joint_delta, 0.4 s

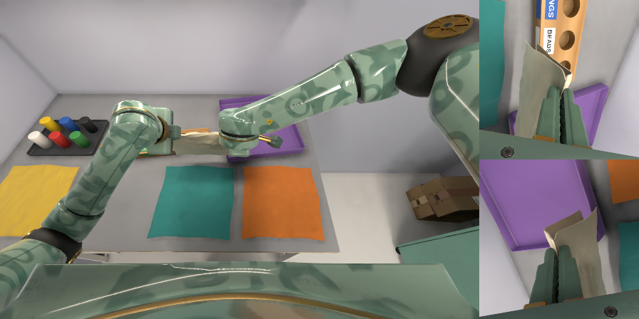R joints 97 7 -118 103 -155 86 -2, 482 -4 973, 57 -2 -82, -82 3 -57, 2. L joints 24 25 -28 121 54 -116 -17, 487 194 975, 57 -2 -82, 82 -3 57, 2. Torso joints 396. Base. Head 0 57. Camera 117 0 1419, 54 0 -84, 0 -100 0

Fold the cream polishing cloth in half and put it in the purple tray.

R505573485516484440471501 L533435454455437488538500 B500500500
